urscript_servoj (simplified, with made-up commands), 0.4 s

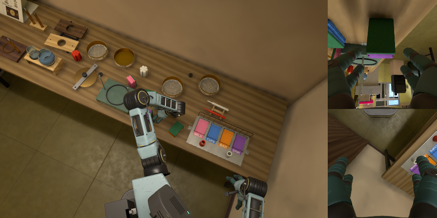R joints 146 3 -125 88 -30 75 147, 411 19 1116, 0 0 -100, 0 100 0, 112, tips 19 -66 131, 19 66 131, -19 66 131, -19 -66 131. L joints 20 115 -61 118 -95 87 -102, 138 559 889, -61 29 -74, -42 -91 0, 70, tips 19 43 131, 19 -43 131, -19 -43 131, -19 43 131. Torso joints 682. Base. Camera 30 32 2283, 12 36 -93, 97 -23 4
right: servoj([2.5537, 0.0572, -2.1806, 1.5381, -0.5206, 1.3163, 2.5741])
right: rq_move(0)
right: set_thumb([0.019, -0.066, 0.131])
right: set_index([0.019, 0.066, 0.131])
right: set_middle([-0.019, 0.066, 0.131])
right: set_ring([-0.019, -0.066, 0.131])
left: servoj([0.3431, 2.0096, -1.0651, 2.0587, -1.6639, 1.5133, -1.7804])
left: rq_move(96)
left: set_thumb([0.019, 0.043, 0.131])
left: set_index([0.019, -0.043, 0.131])
left: set_middle([-0.019, -0.043, 0.131])
left: set_ring([-0.019, 0.043, 0.131])
set_torso([0.682])
set_base([0.000, 0.000, 0.0000])

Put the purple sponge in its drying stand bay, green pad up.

right: servoj([2.5530, 0.0562, -2.1806, 1.5365, -0.5205, 1.3169, 2.5739])
left: servoj([0.3152, 1.9518, -1.0650, 2.0290, -1.7074, 1.5120, -1.7646])
left: rq_move(95)
left: set_thumb([0.019, 0.044, 0.131])
set_base([0.000, 0.000, -0.0003])
